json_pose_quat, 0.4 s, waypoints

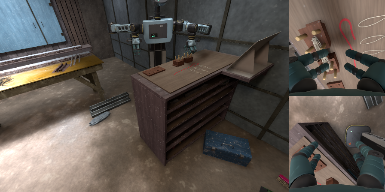R 398 -215 1028, 0 0 -100, -100 0 0, 89, tips 18 -53 131, 19 53 131, -19 53 131, -19 -53 131. L 437 275 987, -1 -1 -100, 95 32 -1, 34, tips 19 25 109, 19 -25 109, -19 -25 110, -19 25 110. Base. Camera 1682 -66 1403, -82 -8 -57, -4 100 -8
{"right": {"position": [0.398, -0.215, 1.028], "rotation": [0.000, 0.709, -0.706, 0.000], "gripper": 0.089, "thumb": [0.018, -0.053, 0.131], "index": [0.019, 0.053, 0.131], "middle": [-0.019, 0.053, 0.131], "ring": [-0.019, -0.053, 0.131]}, "left": {"position": [0.437, 0.275, 0.987], "rotation": [0.001, -0.582, -0.813, 0.005], "gripper": 0.034, "thumb": [0.019, 0.025, 0.109], "index": [0.019, -0.025, 0.109], "middle": [-0.019, -0.025, 0.110], "ring": [-0.019, 0.025, 0.110]}, "base": [0.000, 0.000, 0.000]}

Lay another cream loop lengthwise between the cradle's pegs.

{"right": {"position": [0.399, -0.215, 1.028], "gripper": 0.090}, "left": {"position": [0.490, 0.344, 0.968], "rotation": [0.001, -0.811, -0.585, 0.002], "thumb": [0.019, 0.026, 0.109], "middle": [-0.019, -0.026, 0.110]}}
